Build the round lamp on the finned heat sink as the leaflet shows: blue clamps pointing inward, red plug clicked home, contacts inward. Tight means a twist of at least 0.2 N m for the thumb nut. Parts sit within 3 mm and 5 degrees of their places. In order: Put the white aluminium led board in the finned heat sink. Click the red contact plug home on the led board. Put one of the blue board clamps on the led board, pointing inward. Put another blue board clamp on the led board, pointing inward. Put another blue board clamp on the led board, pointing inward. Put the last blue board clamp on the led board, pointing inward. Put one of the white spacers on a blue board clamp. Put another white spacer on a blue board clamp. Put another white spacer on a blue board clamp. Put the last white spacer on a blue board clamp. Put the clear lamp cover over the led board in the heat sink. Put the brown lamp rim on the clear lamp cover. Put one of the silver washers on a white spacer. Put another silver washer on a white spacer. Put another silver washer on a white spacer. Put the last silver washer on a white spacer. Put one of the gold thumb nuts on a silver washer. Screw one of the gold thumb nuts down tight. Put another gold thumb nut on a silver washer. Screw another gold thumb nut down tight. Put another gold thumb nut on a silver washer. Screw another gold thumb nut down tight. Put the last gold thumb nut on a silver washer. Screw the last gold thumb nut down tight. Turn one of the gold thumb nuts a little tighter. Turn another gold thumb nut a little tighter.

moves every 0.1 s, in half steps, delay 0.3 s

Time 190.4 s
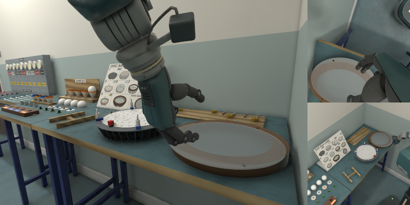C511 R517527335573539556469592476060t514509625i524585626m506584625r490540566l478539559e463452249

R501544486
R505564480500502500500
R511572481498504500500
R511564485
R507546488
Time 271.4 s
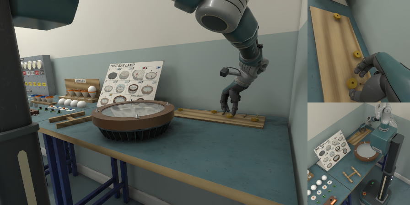C511 R578555435500600498480501598035t515522625i523572625m506572625r491540566l479539560e538470358

Rt499500500
hold
Rt499503500i500498500m500498500
R496500498t499506500i500496500m500495500
R496498498
R496498500t499506500i500496500m500495500
Rt500506499i500496500m500495500
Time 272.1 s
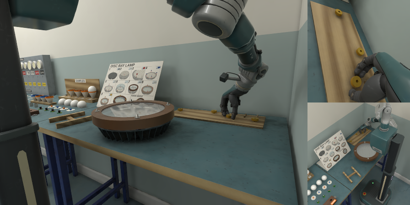C511 R578557435500600499481501598034t516522625i524571625m506571625r491540566l479539560e537471359

Rt500506499i500496500m500495500
Rt500505500i500496500m500495500
Rt500499500i500496500m500501500
Rt500501500i501500500m500499500
Rt500506498i500499499m500497498r500500499l500500499
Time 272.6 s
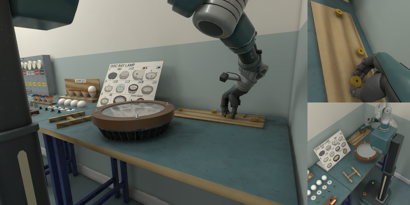C511 R578557435500600498480501598021t515529624i524565625m506564625r491540566l479539560e537471359

R496496498500498500500t501511497i499498499m500494498r500500497l501500497
R486482497500494500500t501509497i499497499m500495498
R472466496500484500500r500500497e511478485
R442458490500464500500t500507498r499500497l501500497
R413456488500442500500
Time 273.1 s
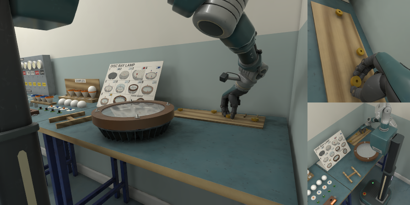C511 R578557435500600498479501598019t515530624i524564625m506564625r491540565l479539558e537470358

R391454485500428502500t500508498i499496499r500500497
R383452485500422502500t500509498m500494498r500500497l500500498
R379452482500420502500t500510498i499495499l500500498
R377452482500418502500r500501497l500501498e508482501
R377450482500418502500t501511497
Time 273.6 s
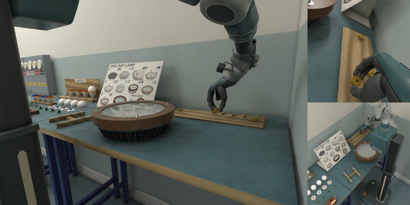C511 R558546432500600499438501578019t515530624i523564625m506564625r490540561l479539555e539463350

R381450482500420502500m499494498l500501499
R389454483498426502500
R399460486498434502500r499501499l500501499
R423470489500448502500
R446478493500464502500
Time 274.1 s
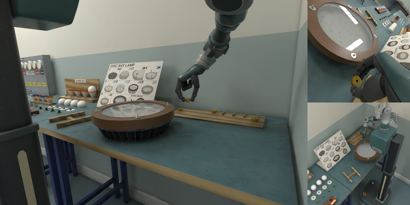C511 R526533427500600499401500516018t515530624i523564625m506563625r490541557l479540552e541460352

R470488494498480502500t500508498i500496499r500501499l500501499
Rt500506498i500497499m500495498r500502499
hold
Rt500507498
R498502502
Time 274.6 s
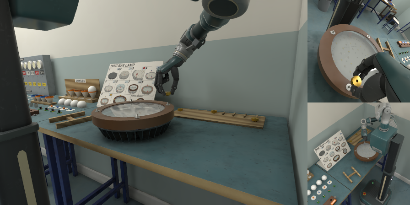C511 R511527424499600498402499480019t515530624i524564625m506563625r490542556l478541551e541462356

R498512506
R499526508502500500500
R501530508
R499530508502500500500
R498524504
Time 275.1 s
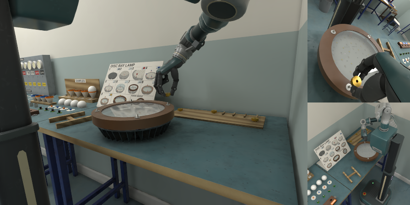C511 R512530425499600499402498480019t515529624i524563625m506563625r490543556l478542551e541463357

R498518500
R498510500
hold
hold
R500502500t500508498
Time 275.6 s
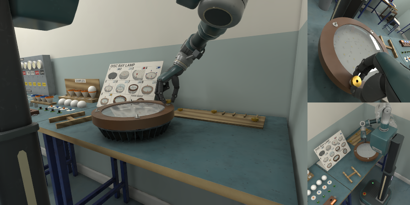C511 R512536426498600499402498480019t515530624i524564625m506563625r490543556l478542551e540466358

R500504498500502500500i499496499
R500504498500512500500t500509498m500494498
R500504498500528500500t500510498i499495499
R500504498500562498500e501478450
R500504498500592498500
R500502498500598498500
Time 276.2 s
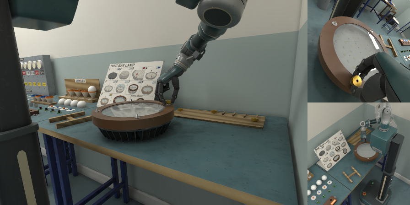C511 R512536426498600500401498486018t515530624i524564625m506563625r490543556l478542551e539466356

R500502498500592500500
R498502500500582500500
R498504500500570498500
R500504500500562498500
R500502500500556500500
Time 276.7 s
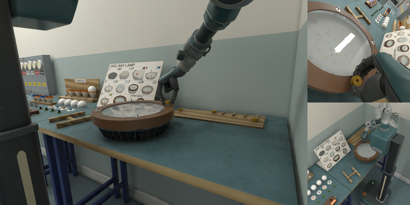C511 R512536426499600499420500560018t514531624i524564625m506563625r490543556l478542551e539457339

R500504500500552500500
R500504500500550500500
R498502500500548498500
R498502500500548498500
R498504500500550500500
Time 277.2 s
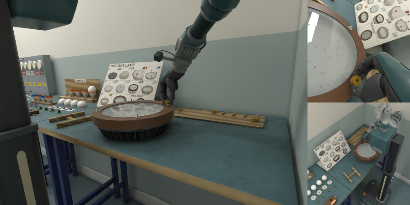C511 R512536426499600499461501592018t515531624i524564625m506563625r490543556l478542551e538452333

R498504500500552500500t502510497i499494498
R498504500500554500500
R500504502500556498500
R500502500500562498500e486540503
R500502500500570498500
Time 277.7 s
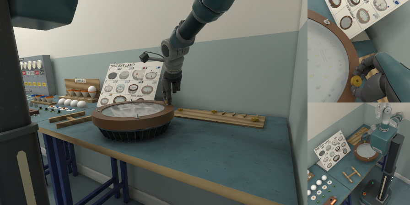C511 R512536426499600499505501600018t514530624i524563625m506562625r490543556l478542551e535457330

R498502502500580500500
R498502502500588500500
R500502502498592498500e457598543
R498502500498590498500
R498502502498588498500t504511497i498496499
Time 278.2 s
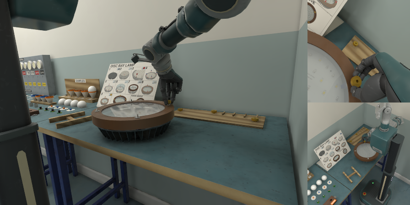C511 R512536426499600499563501577018t514530624i524562625m506562625r490543556l478542551e528474333

R498502500498580500500
R498502500500552500500
hold
hold
R498500500498496498500t502508498i500497499m500497499
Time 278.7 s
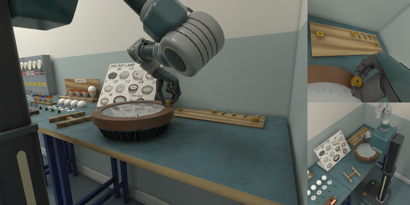C511 R512536426498600499599502513018t515530624i523563625m506562625r490543556l478542551e516494346

R498498502498486498500t500503500i500499500m500499500
R498498502500448500500t499500500i500501500m500501500e542448463
R498496502502410500500t500499500m500501500
R498496500500390500500t500498500i500502500m500502500
R498498498500386502500t499499499i500503500m500503500
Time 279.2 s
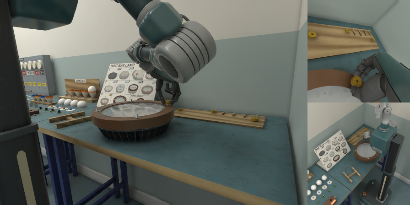C511 R512536426499600498597501526020t515528624i523563625m506563625r490543556l478542551e519490344

R498498500500392502500t499497499i500505500m500506500r500499501l500499501
R498498500502402502500t500497500m500505500r500500503
R498498500502416502500i500503500r500499505l501498505
R498498500502428502500m501502500r500497505l501499504
R498498500502440500500i500501500r500498506l501498504
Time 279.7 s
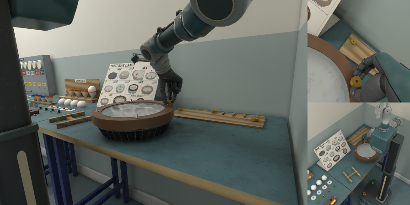C511 R512536426500600498540502591027t515525624i523567625m506567625r490543556l478541551e533462331

R500498500502446500500r500500503l500499505
R498500500500450500500r500501503
R498500500500452500500r500500502
R498498500500450500500
R498498500500448500500r500499501
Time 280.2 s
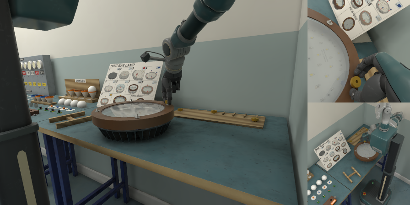C511 R512536426500600499481501598032t515523624i523570625m507570625r490541564l478539558e537453332

R496500500500440502500
R494500500500430502500
R494498502502414500500
R494498502502400500500e508536565
R494498502500390500500
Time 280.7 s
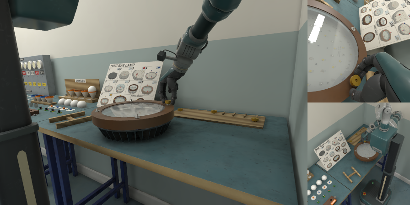C511 R513536426499600499436501577032t515523624i523570625m507570625r490540566l478539560e539455338

R496498502500386500500
R496500500500386500500
R496500498500386500500
R496500498500384498500e498514590
R496500498500384498500
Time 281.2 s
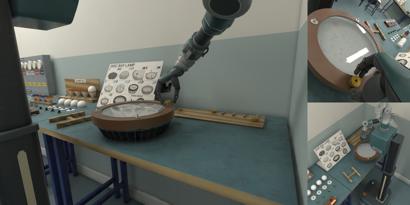C511 R512536427499600500400499492032t515523624i523570625m507570625r490540566l478539560e540465358

R498498500500386498500e495498574
R496500500500386496500e503468574
R496500500500386496500e511438577
R498498500500392498500e510436567
R498498498500432498500
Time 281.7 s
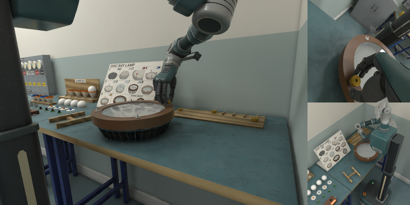C511 R512536427497600500458499409032t515523624i523570625m507570625r490540566l478539560e540464379

R498500498500476500500
hold
hold
hold
hold
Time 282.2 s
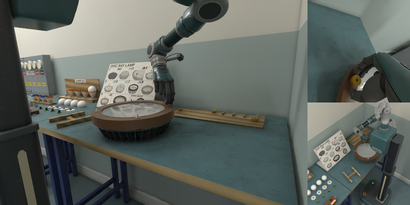C511 R512536426498600499520500402032t515523624i523570625m507570625r490540566l478539560e541456388

Rt500505500i500497500m500495500
R496500498
Ri500497500m500495500
Rt500504500i500496500m500495500
Rt500504500m500499500
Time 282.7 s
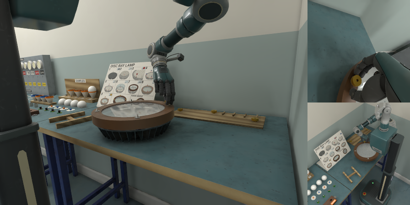C511 R512536427498600499519500402028t515525624i523568625m507568625r490540566l478539560e541456388

Rt500504500i500501500
Rt500500499i500501500m500498499
Rt500504499i500498500m500495499r500500499l501500499
Rt501508498i499494499m499493498r500500497l501501497
Rt501506499m499494498
R498500500500502498500t500506498r500500497
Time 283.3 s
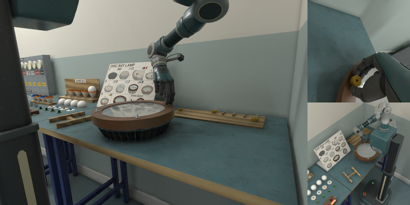C511 R512536426498600499519500402021t515530624i524567625m507565626r490540566l478539559e541456388

R498500500500506498500r500500497l501500498
R498498500500514500500t500507498i500496499l501500498e502494500
R498498500500524500500r500500497l500500498
R498500500500548500500r500500497l500500498
R498500500500580500500t502507499l500500498
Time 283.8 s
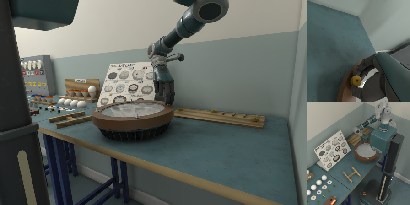C511 R512536426498600499514500401019t514531624i523565625m506563625r490540561l479540555e541456388

R498502498500602500500i499495499r500501497l500501498
R498502498500610500500l500501498e510502442
R498502498500612500500t503509498m500495499
R498502498500610500500t503510497r500501499l500501499
R498502498500610500500i499495498
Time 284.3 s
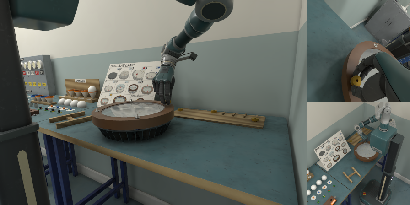C511 R512536426499600500443499418018t514531624i524565625m506563625r490541557l478540552e543457378

R498502498500610500500r499502499e502486410
R496502498500610500500
R496502498500608500500
R496502498502600500500e493470421
R496500498502588500500
